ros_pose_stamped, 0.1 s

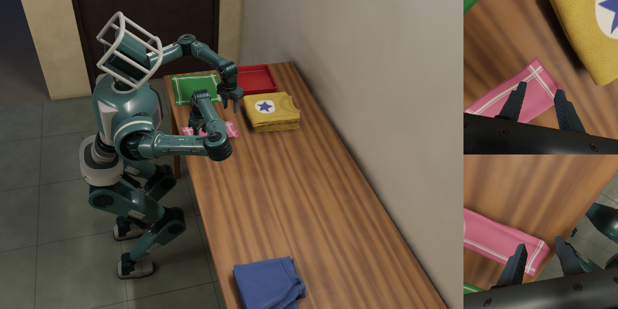R 310 -68 102, 0 10 -99, -76 -65 -7, 43. L 479 65 108, 9 1 -100, 66 -75 5, 43. Base. Camera 15 -1431 1384, 22 67 -71, 96 -26 5
right_pose: {position: {x: 0.3100, y: -0.0675, z: 0.1020}, orientation: {x: -0.909, y: 0.415, z: 0.019, w: 0.046}}
right_gripper: {position: 0.0434}
left_pose: {position: {x: 0.4787, y: 0.0651, z: 0.1078}, orientation: {x: 0.934, y: 0.355, z: 0.042, w: 0.012}}
left_gripper: {position: 0.0431}
base: {forward: 0.0000, left: 0.0000, turn_left: 0.000}

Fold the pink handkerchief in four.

right_pose: {position: {x: 0.3205, y: -0.0641, z: 0.1003}, orientation: {x: -0.880, y: 0.473, z: 0.015, w: 0.038}}
left_pose: {position: {x: 0.4658, y: 0.0800, z: 0.1062}, orientation: {x: 0.905, y: 0.424, z: 0.026, w: 0.019}}
base: {forward: 0.0001, left: 0.0000, turn_left: 0.000}
